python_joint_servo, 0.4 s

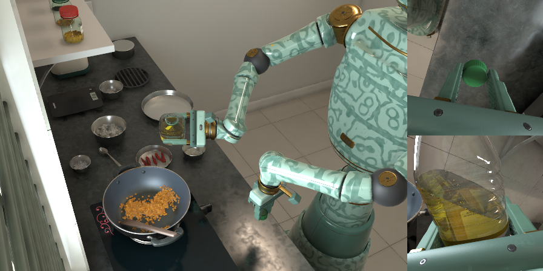R joints 58 30 -84 76 123 88 45, 659 -271 285, 91 -42 0, -33 -72 61, 70. L joints 66 10 -90 68 -139 91 136, 468 36 116, -1 0 -100, 98 21 -1, 35. Torso joints 499. Camera 1022 610 1107, -37 -65 -66, -89 45 5
right.servo_j([1.013, 0.516, -1.465, 1.325, 2.145, 1.543, 0.778])
right.gripper.move(0.070)
left.servo_j([1.144, 0.175, -1.571, 1.195, -2.433, 1.596, 2.378])
left.gripper.move(0.035)
torso.move(0.499)

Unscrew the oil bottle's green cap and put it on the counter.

right.servo_j([1.074, 0.426, -1.494, 1.136, 2.217, 1.435, 0.549])
right.gripper.move(0.065)
left.servo_j([1.000, 0.064, -1.561, 0.904, -2.443, 1.403, 2.317])
left.gripper.move(0.029)
torso.move(0.500)
